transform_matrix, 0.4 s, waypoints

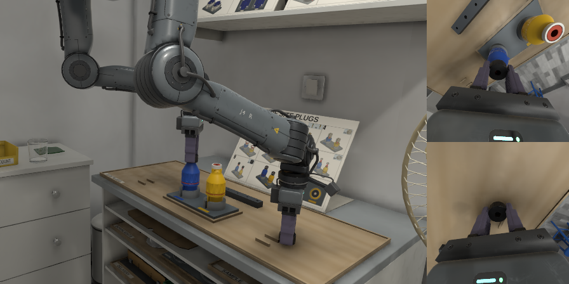R 286 -347 26, 0 0 -100, -87 -49 0, 36. L 270 -4 143, 0 0 -100, -76 -65 0, 36. Base. Camera -390 -792 398, 67 71 -20, 73 -68 6
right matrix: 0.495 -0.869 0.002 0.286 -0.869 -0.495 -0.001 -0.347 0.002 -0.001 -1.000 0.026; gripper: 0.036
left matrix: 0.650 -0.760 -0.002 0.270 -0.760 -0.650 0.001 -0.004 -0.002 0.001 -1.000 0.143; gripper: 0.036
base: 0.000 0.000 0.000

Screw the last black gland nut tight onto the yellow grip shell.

right matrix: 0.494 -0.869 0.003 0.286 -0.869 -0.494 0.000 -0.346 0.001 -0.003 -1.000 0.026; gripper: 0.001
left matrix: 0.618 -0.786 -0.002 0.269 -0.786 -0.618 0.000 -0.003 -0.001 0.001 -1.000 0.143; gripper: 0.048
